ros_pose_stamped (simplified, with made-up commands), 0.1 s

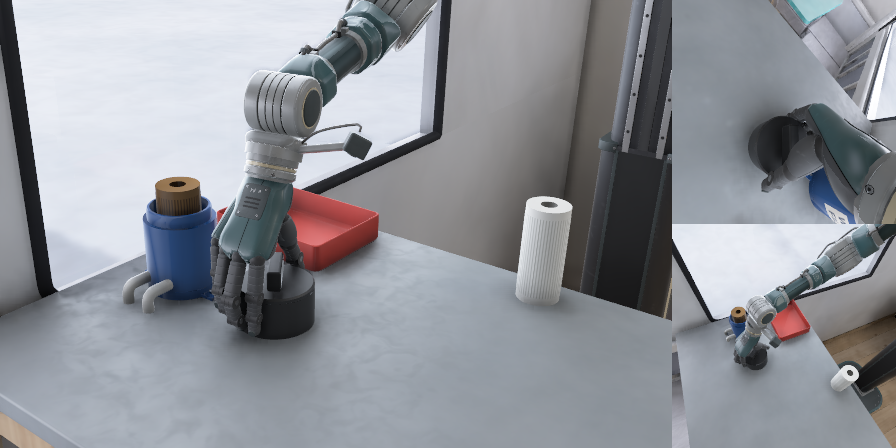R 585 -227 853, -24 -3 -97, 96 15 -24, 96, tips 16 -11 123, 21 101 125, 3 99 126, -12 91 122, -27 92 108. Base. Camera 1201 313 1298, -74 -54 -40, -60 80 2
pose: {position: {x: 0.5851, y: -0.2267, z: 0.8531}, orientation: {x: -0.647, y: -0.753, z: 0.088, w: 0.082}}
gripper: {position: 0.0959}
thumb: {thumb_x: 0.0155, thumb_y: -0.0110, thumb_z: 0.1234}
index: {index_x: 0.0213, index_y: 0.1011, index_z: 0.1255}
middle: {middle_x: 0.0033, middle_y: 0.0987, middle_z: 0.1255}
ring: {ring_x: -0.0122, ring_y: 0.0915, ring_z: 0.1216}
little: {little_x: -0.0274, little_y: 0.0921, little_z: 0.1082}
base: {forward: 0.0000, left: 0.0000, turn_left: 0.000}

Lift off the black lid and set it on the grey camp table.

pose: {position: {x: 0.5850, y: -0.2259, z: 0.8543}, orientation: {x: -0.658, y: -0.743, z: 0.087, w: 0.082}}
gripper: {position: 0.0960}
thumb: {thumb_x: 0.0155, thumb_y: -0.0123, thumb_z: 0.1225}
index: {index_x: 0.0213, index_y: 0.1025, index_z: 0.1255}
middle: {middle_x: 0.0033, middle_y: 0.1005, middle_z: 0.1255}
ring: {ring_x: -0.0122, ring_y: 0.0950, ring_z: 0.1216}
little: {little_x: -0.0274, little_y: 0.0941, little_z: 0.1072}
